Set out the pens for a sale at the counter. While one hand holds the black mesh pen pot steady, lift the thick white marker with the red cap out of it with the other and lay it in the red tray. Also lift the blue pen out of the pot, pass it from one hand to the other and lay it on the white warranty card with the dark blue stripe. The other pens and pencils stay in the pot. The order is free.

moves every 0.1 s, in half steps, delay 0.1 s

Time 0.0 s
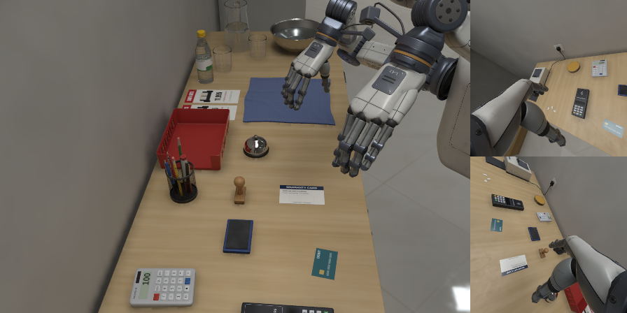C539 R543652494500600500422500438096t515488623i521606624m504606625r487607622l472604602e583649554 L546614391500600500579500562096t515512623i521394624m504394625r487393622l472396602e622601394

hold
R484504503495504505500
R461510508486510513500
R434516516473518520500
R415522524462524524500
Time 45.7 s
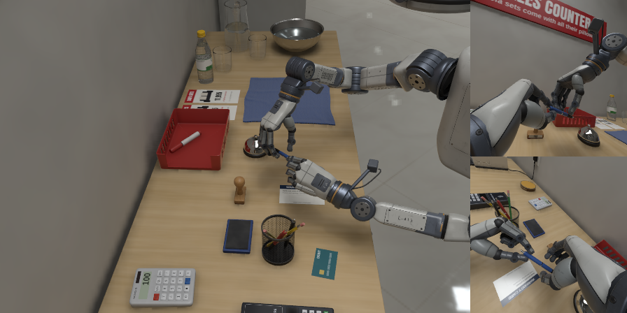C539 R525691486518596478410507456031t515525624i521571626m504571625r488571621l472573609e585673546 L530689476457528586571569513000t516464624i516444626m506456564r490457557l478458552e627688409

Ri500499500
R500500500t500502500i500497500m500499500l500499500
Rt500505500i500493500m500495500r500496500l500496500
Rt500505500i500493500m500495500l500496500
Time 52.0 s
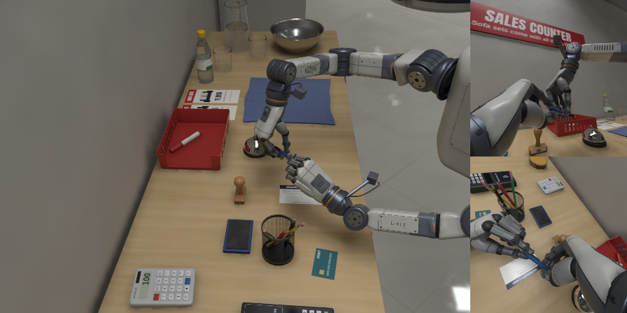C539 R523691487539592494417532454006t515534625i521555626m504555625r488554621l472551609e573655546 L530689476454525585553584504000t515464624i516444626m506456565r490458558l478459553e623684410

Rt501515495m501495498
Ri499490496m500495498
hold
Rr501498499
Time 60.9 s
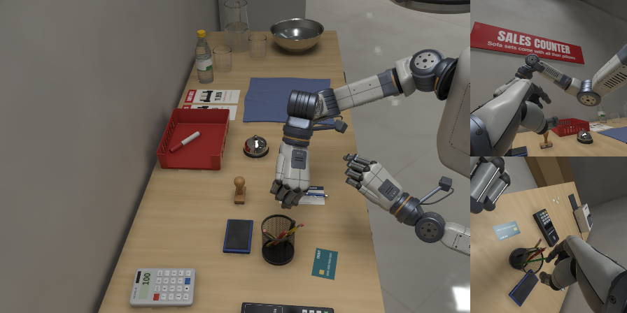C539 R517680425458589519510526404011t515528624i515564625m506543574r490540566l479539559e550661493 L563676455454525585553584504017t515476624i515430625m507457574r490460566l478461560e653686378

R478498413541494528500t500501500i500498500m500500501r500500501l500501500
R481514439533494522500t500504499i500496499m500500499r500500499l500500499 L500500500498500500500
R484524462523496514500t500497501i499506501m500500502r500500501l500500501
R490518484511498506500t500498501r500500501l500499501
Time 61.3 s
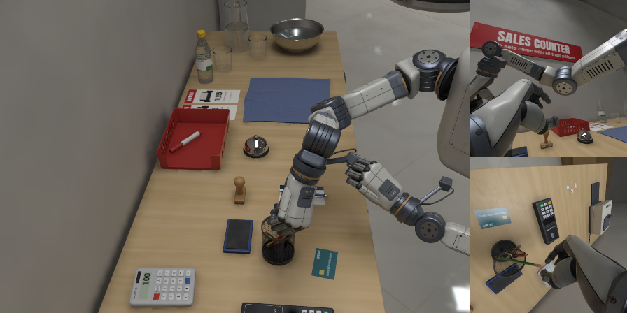C539 R512681411444573539507551414005t515532623i516560624m506543573r490540565l478539558e552654472 L563676454454525585553585504017t515476624i515430625m507457574r490460566l478461560e653686378

R497506495i499505501
hold
hold
hold
R498504502
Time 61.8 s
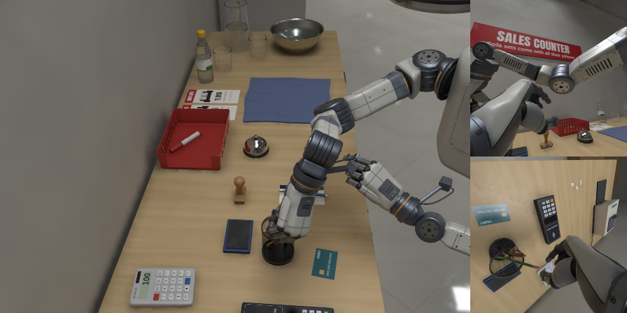C539 R512682411443572539507552415010t515529624i515564625m506544574r490540566l478539560e552654471 L563676454454525585553585504017t515476624i515430625m507457574r490460566l478461560e653686378

R494514509498500500500
R491526514496500501500
R489532517
R491530518498502500500
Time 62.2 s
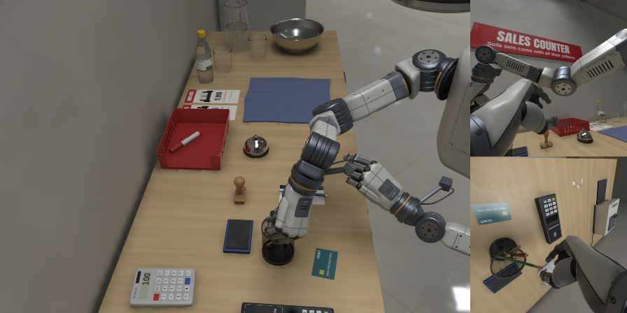C539 R511685413443573538507550414010t515529624i515564625m506544574r490540566l478539560e552657474 L563676454454525585553585504017t515476624i515430625m507457574r490460566l478461560e653686378

R491528516
R495524513
R498516509
hold
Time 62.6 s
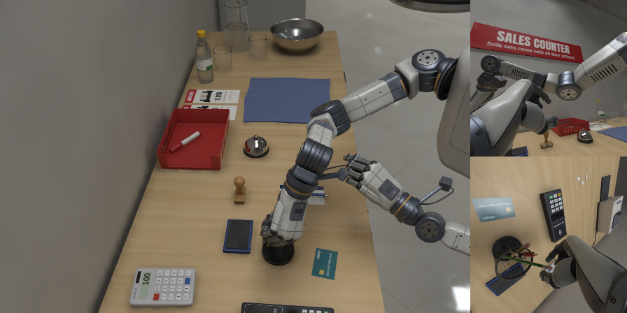C539 R509691416443573538506550414010t515529624i515564625m506544574r490540566l478539560e552660478 L563676454454525585553585504017t515476624i515430625m507457574r490460566l478461560e653686378

hold
Rt500506500i500496500
hold
Ri501496500
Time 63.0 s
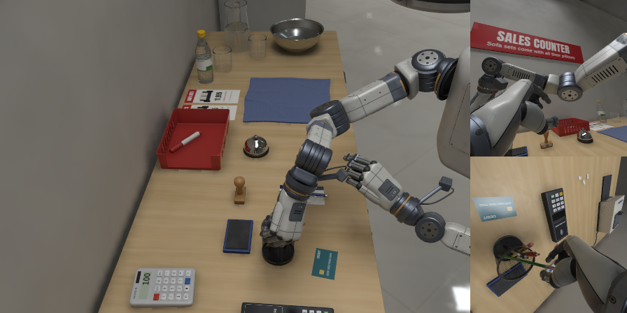C539 R509691416443573538506550414005t515533624i515562625m506543574r490540566l478539560e552660478 L563676454454525585553585504017t515476624i515430625m507457574r490460566l478461560e653686378

Rt500505500i501495500
Rt500504500
Rt500504500i500496500
Rt500505500i500495500
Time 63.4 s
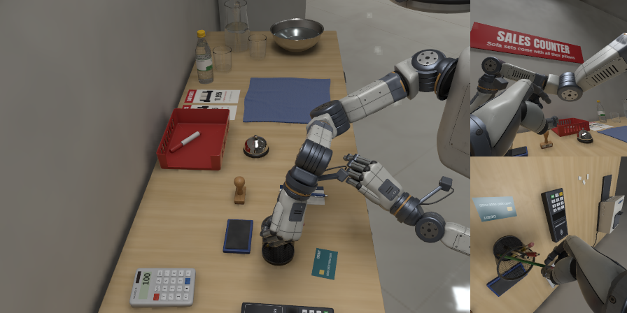C539 R509691416443573538506550414000t515537625i516557626m506543574r490540566l478539560e552660478 L563676455454525585553585504017t515476624i515430625m507457574r490460566l478461560e653686378

Rt500500499
Rt501505498i501496498r500500499
Rt501510496i502492496m500500497r500500497l501501498
Rt501515495i502489495
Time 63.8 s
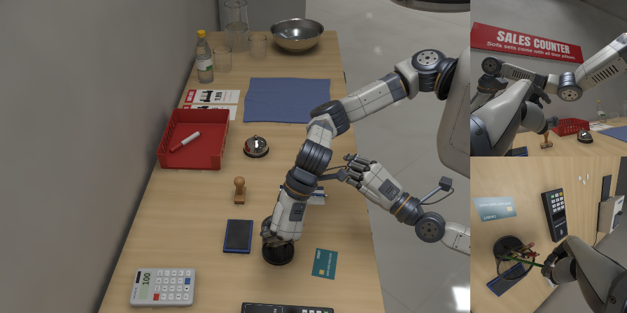C539 R509691416443573538506550414000t515538624i516556625m506543574r490540565l478539559e552660478 L563676454454525585553585504017t515476624i515430625m507457574r490460566l478461560e653686378

R499494504495500503500m500500497r500500497l501501497
R500490510491500504500m500500497r500500497l501500497
R501488514486502503500i502488496m500500497r500500497
R503486516484502503500m500500497r500500497l500500498
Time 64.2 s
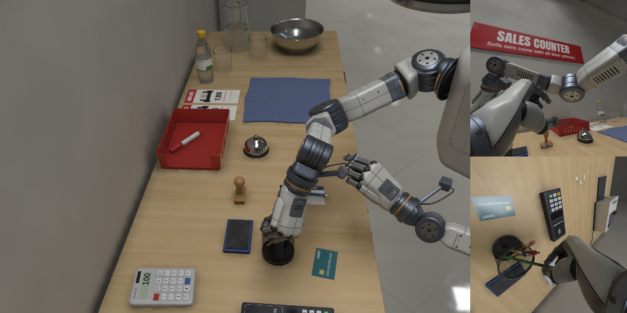C539 R509690418442574534505544410000t515539624i516556625m506544569r490540561l479540556e551661482 L563676455454525585553585504017t515476624i515430625m507457574r490460566l478461560e653686378

R504486518485502505500i502487495m500500497r500500497l500500498
R504486518485502505500m500500497l500500498
R504488518485502505500m500500497r500501497l500501498
R504488520483502506500m500500497l500501498
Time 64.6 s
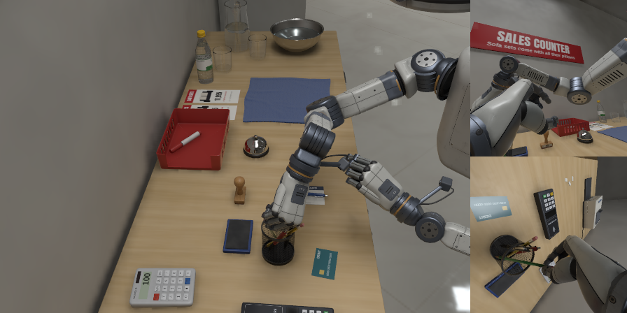C539 R510686421439575525502533406000t515539624i516555625m506544566r490540558l479540553e551663491 L563676454454525585553585504017t515476624i515430625m507457574r490460566l478461560e653686378

R504490520482502504500
R504490520484502503500
R504492520485502505500t502513495m500501498r500501499l500501499
R504492522485502505500
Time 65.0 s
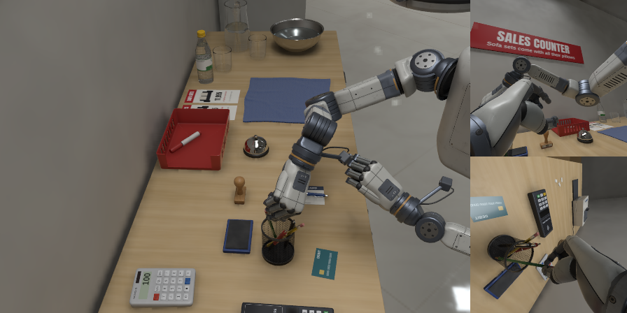C539 R511684425437576516500521402000t515539624i516555625m506544564r490541557l478541552e552666500 L563676454454525585553585504017t515476624i515430625m507457574r490460566l478461560e653686378

R504494522483502506500
R504496520485502505500r499502499
R504496520485502507500
R504496520485502507500
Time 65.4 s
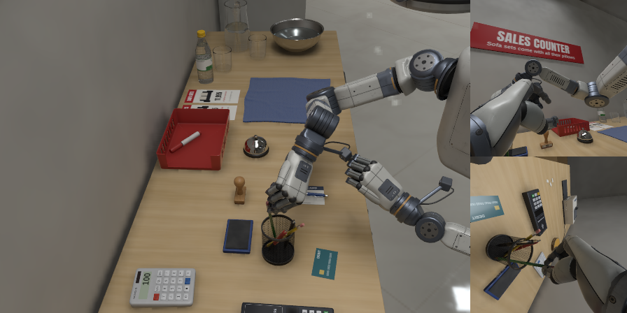C539 R512683429434574508498509400000t515539624i516555625m506545563r490543556l478542551e554667510 L563676454454525585553585504017t515476624i515430625m507457574r490460566l478461560e653686378

R504500520485502505500
R504500520483500506500
R504502520485500507500
R504502518485502507500
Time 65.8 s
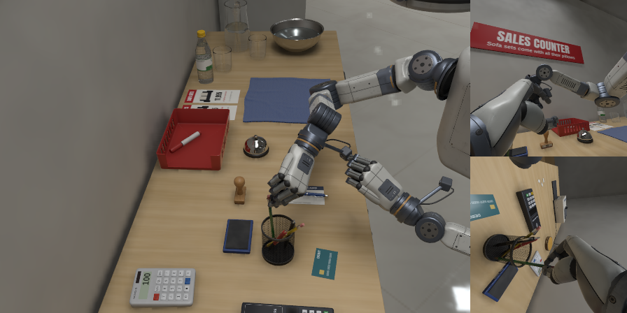C539 R513683433430572499497496400000t515539624i516555625m506545563r490543556l478542551e558667520 L563676454454525585553585504017t515476624i515430625m507457574r490460566l478461560e653686378

R503502514487502507500
R502502512491500506500
hold
hold
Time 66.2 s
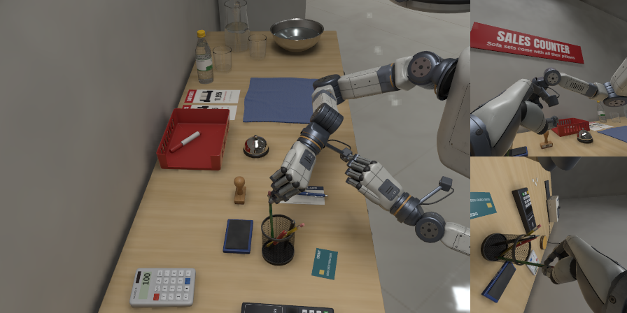C539 R514683436427569494497489401000t515539624i516555625m506545563r490543556l478542551e561667526 L563676455454525585553585504017t515476624i515430625m507457574r490460566l478461560e653686378

hold
hold
R500500502498494500500
R501502504496488501500
R501504506494482501500
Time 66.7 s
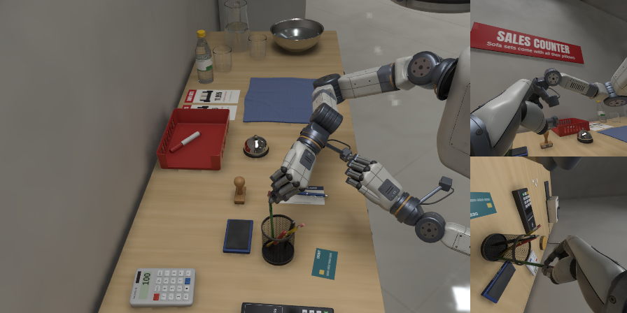C539 R514683435427568491501488401000t515539624i516555625m506545563r490543556l478542551e561666528 L563676454454525585553585504017t515476624i515430625m507457574r490460566l478461560e653686378

R501504506494476501500
R501502506494472501500
R503502505493472504500
R501504506493472504500
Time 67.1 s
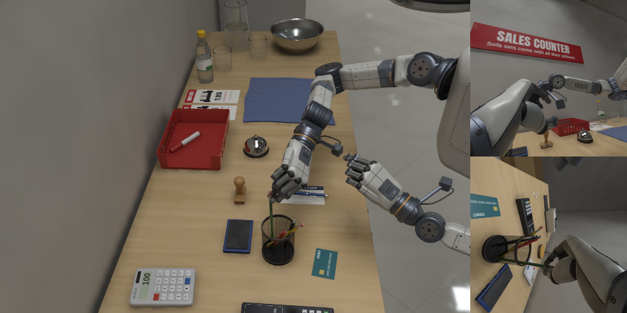C539 R514683436430567475519484403000t515539624i516555625m506545563r490543556l478542551e563658535 L563676454454525585553585504017t515476624i515430625m507457574r490460566l478461560e653686378

R501504506495474503500
R501502506496480503500
R501502504496486501500
R498502502496492501500
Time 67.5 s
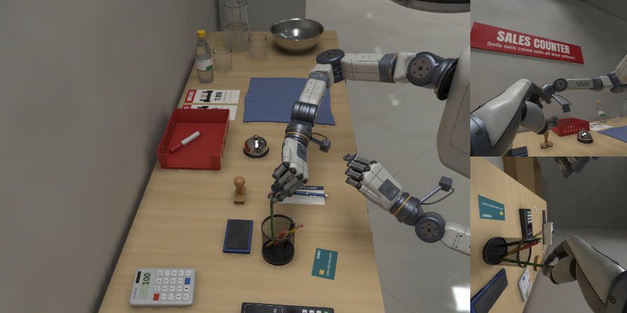C539 R515684437434564461535481408000t515539624i516555625m506545563r490543556l478542551e564653538 L563676454454525585553585504017t515476624i515430625m507457574r490460566l478461560e653686378

R499506504496496499500
R499508504
R497506505498500498500
R498504502
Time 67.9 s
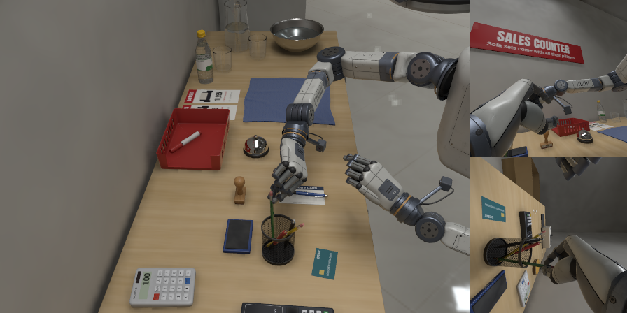C539 R514685438435563458537478410000t515539624i516555625m506545563r490543556l478542551e564653539 L563676455454525585553585504017t515476624i515430625m507457574r490460566l478461560e653686378

hold
hold
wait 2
R500500498
R497500496502498498500
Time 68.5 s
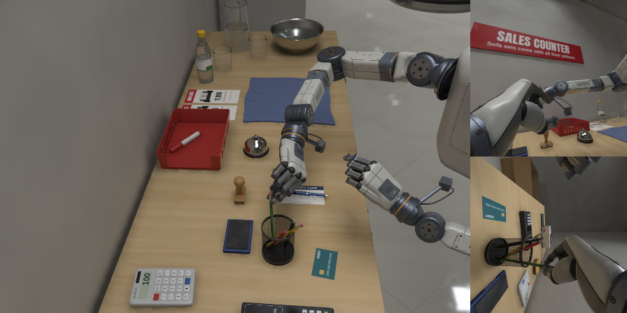C539 R514686438435563458537478410000t515539624i516555625m506545563r490543556l478542551e564653539 L563676454454525585553585504017t515476624i515430625m507457574r490460566l478461560e653686378

R495500497
R495500497502500498500t502510497i502491496
R498500498502500498500t501503499i501497499
Rt500499500i500501500
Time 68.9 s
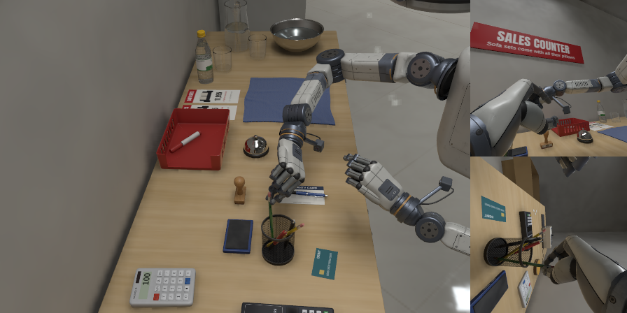C539 R514686437437565458537478410000t515539624i517556625m506545563r490543556l478542551e563654538 L563676454454525585553585504017t515476624i515430625m507457574r490460566l478461560e653686378

Rt500497500i499503500
Rt500495500i499505500
Rt501491500i499508500m500499505r500498504l501498502
Rt500493500m500499504l501497503
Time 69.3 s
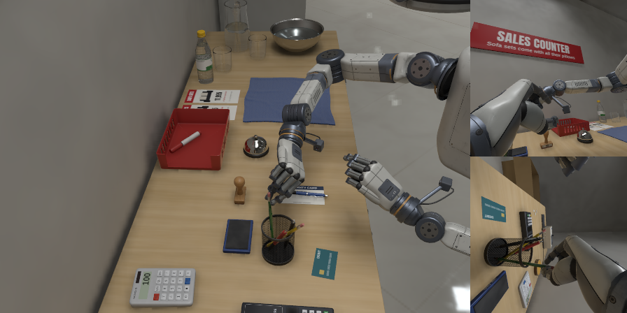C539 R514686437437565458537478410004t515534624i516561625m507545563r490543556l478541551e563654538 L563676454454525585553585504017t515476624i515430625m507457574r490460566l478461560e653686378

Rm500499508r500498507l501498505
R500498502m500500505r500500504
R505486505r500500503l500500503
R510472508m500500502r500500502
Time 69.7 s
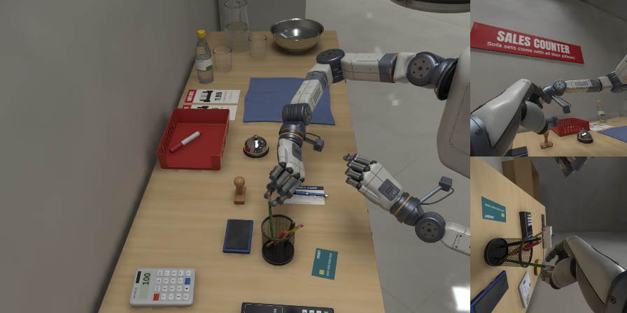C539 R514684438437565458537478410011t515529624i515565625m507544571r490541563l479539556e564653538 L563676454454525585553585504017t515476624i515430625m507457574r490460566l478461560e653686378

R513462512m500500502r500500502l500500502
R515458511r500500502
R513460501507500494500m500500502r500500502l501500502
R510468488516500489500
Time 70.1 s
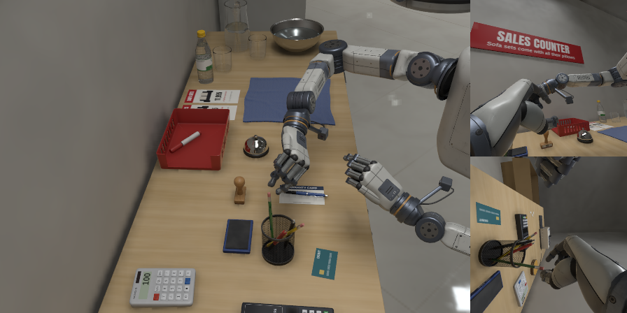C539 R517676439438567459537480409011t515529624i515565625m507544572r490541565l478539559e564648540 L563676455454525585553585504017t515476624i515430625m507457574r490460566l478461560e653686378

R505482466527500482500m499500502r500499501
R502496451538502476500
R505504444544502475500
R508508441546502476500
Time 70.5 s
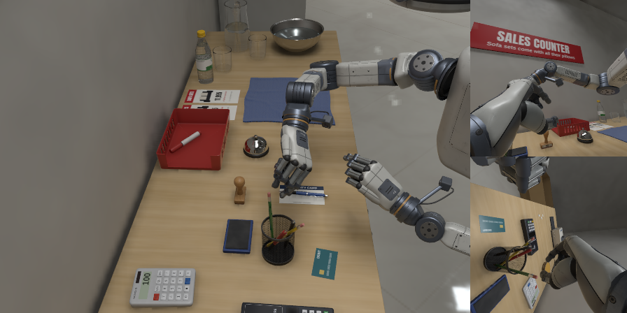C539 R518675431450584479534498406011t515529624i515565625m506543574r490540566l479539559e554657520 L563676455454525585553585504017t515476624i515430625m507457574r490460566l478461560e653686378

R510510441548502478500
R513514442551502479500
R513518446549502482500
R512524450546502484500
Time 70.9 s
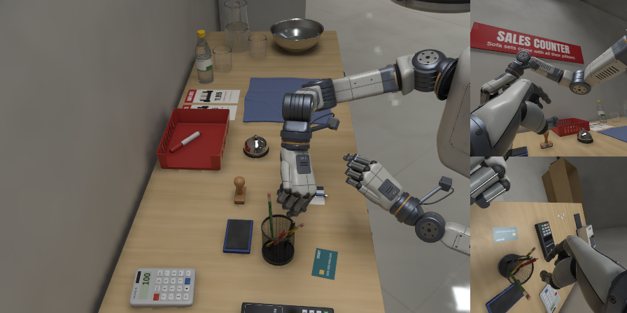C539 R521679420464592514534527410011t515529624i515565625m506543574r490540566l479539559e547652491 L563676454454525585553585504017t515476624i515430625m507457574r490460566l478461560e653686378

R510530461536502486500
R505534474525504491500
R502522489514502497500
hold
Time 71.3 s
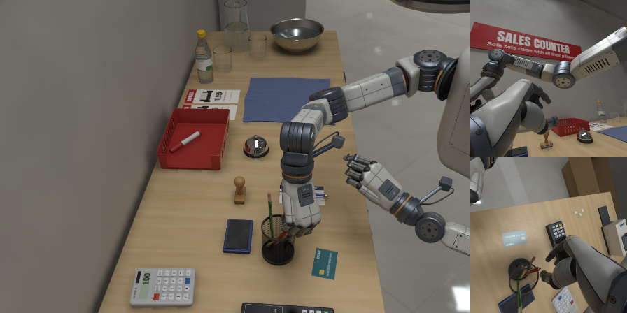C539 R522684414471590534535543417011t515529624i515565625m506543574r490540566l479539559e550648475 L563676454454525585553585504017t515476624i515430625m507457574r490460566l478461560e653686378

R500500500
hold
R498504500
R495514505
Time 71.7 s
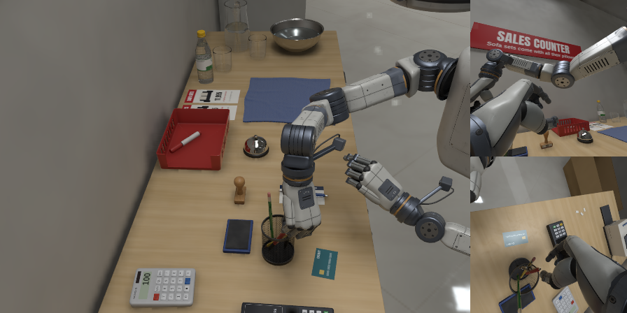C539 R522685414470589533535543417011t515529624i515565625m506543574r490540566l479539559e550648475 L563676454454525585553585504017t515476624i515430625m507457574r490460566l478461560e653686378

R490528510498500502500
R486534511
R488534513500500502500
R490530512
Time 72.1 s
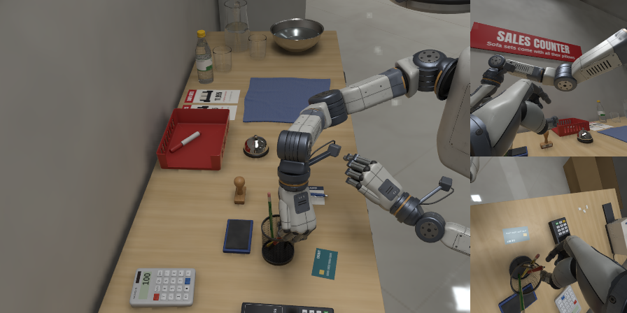C539 R520691417469589533535543417011t515529624i515565625m506543574r490540566l479539559e550652477 L563676454454525585553585504017t515476624i515430625m507457574r490460566l478461560e653686378

R492526510
R495516505
R498506502
hold
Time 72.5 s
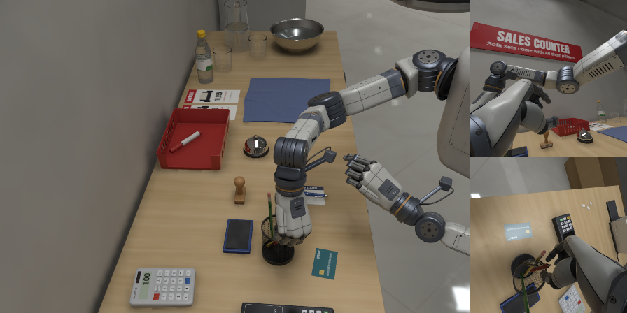C539 R518695418469589533534543417011t515529624i515565625m506543574r490540566l479539559e550653479 L563676454454525585553585504017t515476624i515430625m507457574r490460566l478461560e653686378

Rt500504500i500496500
hold
Ri500496500
Rt500503500i500495500
Rt500503500i500495500
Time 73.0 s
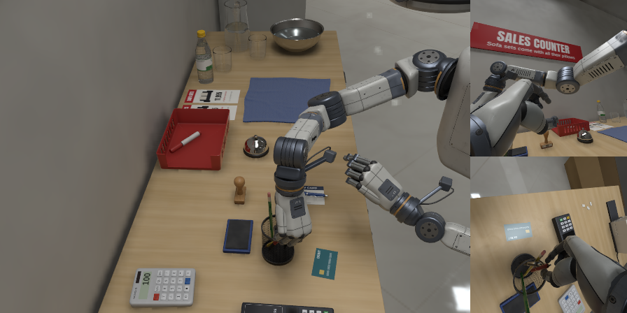C539 R518695418469589533534543417004t515533624i516561625m506543574r490540566l479539559e550653479 L563676454454525585553585504017t515476624i515430625m507457574r490460566l478461560e653686378

Rt500503500i500495500
Rt500503500i501495500
Rt500501500i500498500
Rt501504499i501495498m500500499
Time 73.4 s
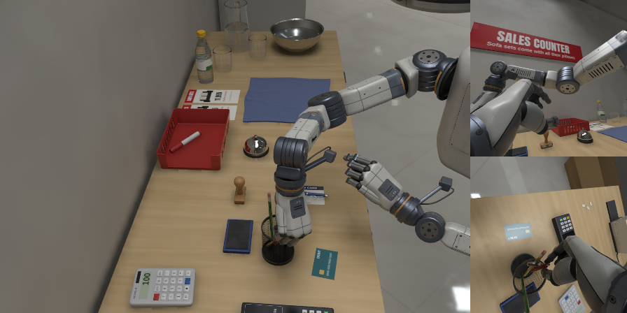C539 R518695418469589533534543417000t515535624i516557626m506544574r490540566l479539559e550653479 L563676454454525585553585504017t515476624i515430625m507457574r490460566l478461560e653686378

Rt501509497i501491496m501500497r500500497l500500498
Rt501512496i502488495
R496496503496500499500t501512496m500500497r500500497l501500497
R493492506491500496500t501512496i502488496m500500497r500500497l501501497
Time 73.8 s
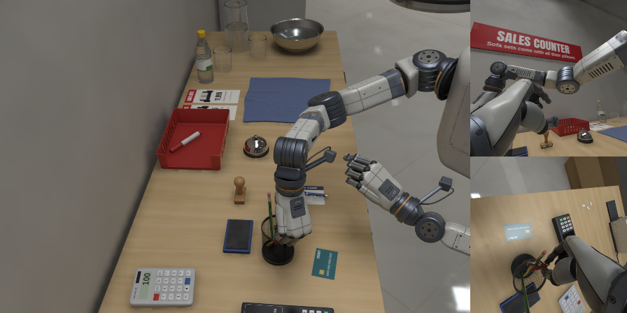C539 R518695418469590532535542416000t515536624i516555625m507544571r490540563l479539557e550653479 L563676454454525585553585504017t515476624i515430625m507457574r490460566l478461560e653686378

R489490506486502493500t501510497i502490497m500500497
R485488507484502491500t501505499i501495499m500500497r500500497l500500498
R486488509483502489500m500500497r500500497l500500498
R488490511485504489500m500500497
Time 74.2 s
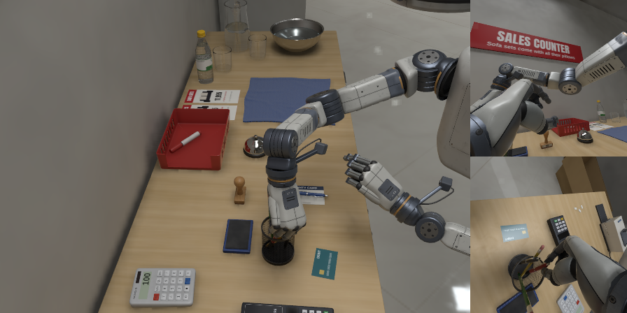C539 R516692420476594522536530412000t515536624i516556626m506544568r490540560l479539554e549654483 L563676454454525585553585504017t515476624i515430625m507457574r490460566l478461560e653686378

R488490511486506491500m500500497r500501498l500501499
R488492509486506491500
R488492509486506491500
R488494509487506488500r500502499
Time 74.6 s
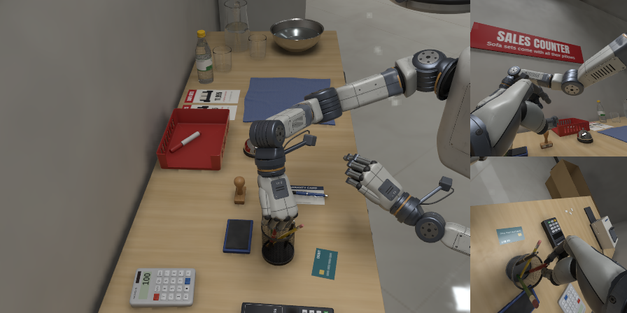C539 R513690421484598512534517408000t515536624i516556626m506544565r490541558l478540553e548654487 L563676454454525585553585504017t515476624i515430625m507457574r490460566l478461560e653686378

R486494511487508488500
R488496509487508488500
R486496509489508488500
R486496509491508488500
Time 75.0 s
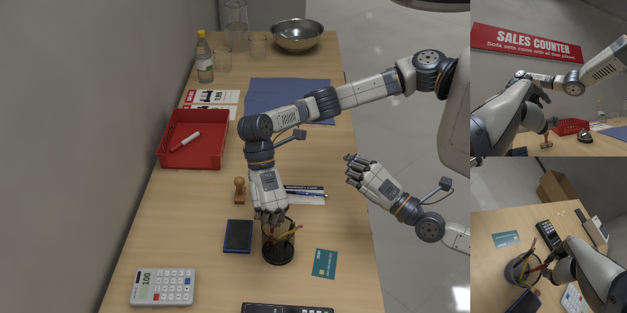C539 R511689423493600504529506405000t515536624i516556626m506544565r490542558l479540553e548655488 L563676455454525585553585504017t515476624i515430625m507457574r490460566l478461560e653686378

R488496509493506487500
R489498506496504489500
R495498503
hold
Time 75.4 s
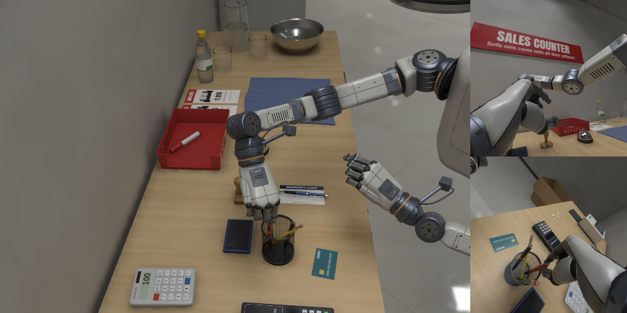C539 R509689424501600500526500403000t515536624i516556626m506544565r490542558l479540553e548653487 L563676454454525585553585504017t515476624i515430625m507457574r490460566l478461560e653686378

hold
hold
R498502500500506498500
R496504501502514498500
R492504502501522496500
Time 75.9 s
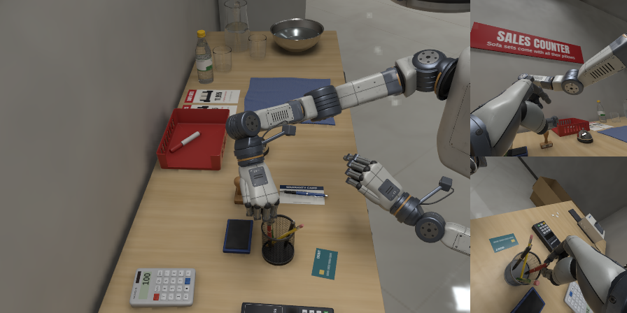C539 R509689424502600500523500403000t515536624i516556626m506544565r490542558l479540553e548654488 L563676454454525585553585504017t515476624i515430625m507457574r490460566l478461560e653686378

R492506502501526494500e500504518
R494506501501524496500
R494504501501520496500
R496506499501514496500
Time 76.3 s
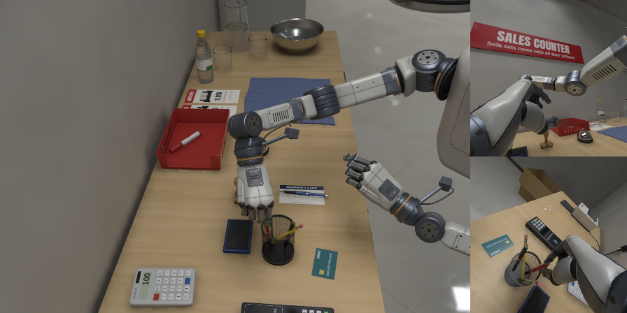C539 R507690425506600501506500400000t515536624i516556626m506544565r490542558l479540553e548655491 L563676455454525585553585504017t515476624i515430625m507457574r490460566l478461560e653686378

R496506499502508498500
R496508499502504498500
R496508499502500498500
hold
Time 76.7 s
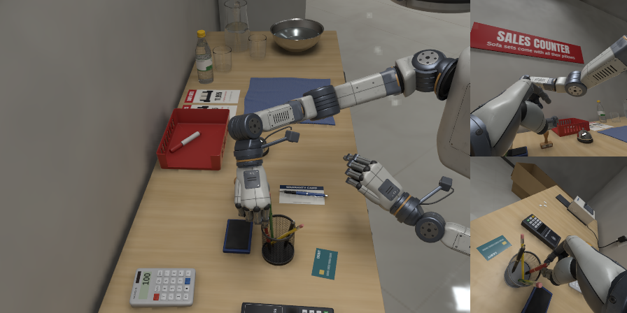C539 R506692425508600501500501400000t515536624i516556626m506544565r490542558l479540553e548655490 L563676455454525585553585504017t515476624i515430625m507457574r490460566l478461560e653686378

hold
R500502500t502506498
hold
Rt501504499i500496499
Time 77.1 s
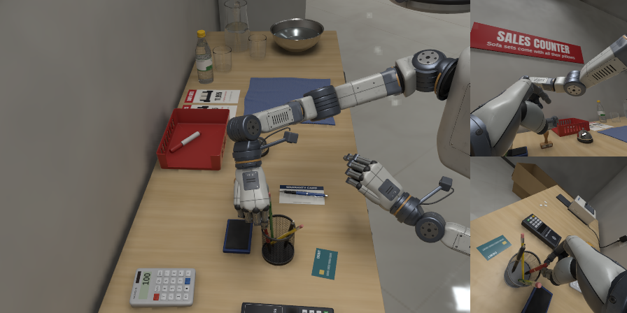C539 R506692425508600502500502400000t515536624i516556626m506544565r490542558l479540553e548655489 L563676455454525585553585504017t515476624i515430625m507457574r490460566l478461560e653686378

Rt500501500i500499500
Rt499498500i500501500
Rt499496500i500503500
Rt499494500i499507500m500500501
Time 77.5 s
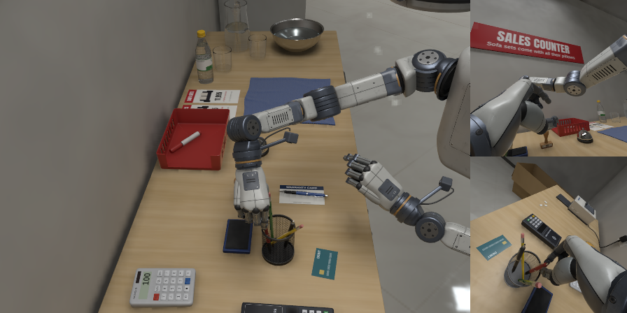C539 R506692425508600502500502400000t515535624i516556626m506544565r490542558l479540553e548655489 L563676454454525585553585504017t515476624i515430625m507457574r490460566l478461560e653686378

Rt500494500i499508500m500500504r500500503l500500502
Rm500500505r500500504
Rm500500504l501498503
Rm500501503r499500503l501498503
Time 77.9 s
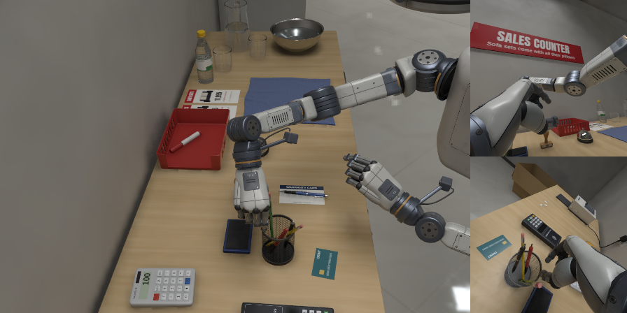C539 R506692424508600502500502400010t515529624i515564626m507544569r490542561l478540555e548655489 L563676454454525585553585504017t515476624i515430625m507457574r490460566l478461560e653686378

Rm500500502
R500496500m500500502r500500502l500500502
R498484498m500500502r500500502
R496468499m500500502l500500501
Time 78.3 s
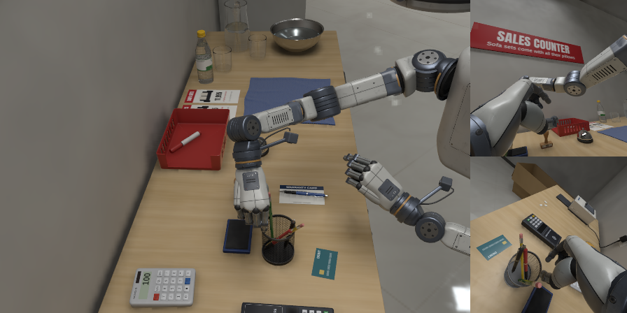C539 R506691424508600502500502400011t515529624i515565626m507544572r490542563l479539558e548654489 L563676454454525585553585504017t515476624i515430625m507457574r490460566l478461560e653686378

R496458499r500499501l500500501
R495450497m500500502r500499501l500500501
R495444497
R492440500499504496500r500499501
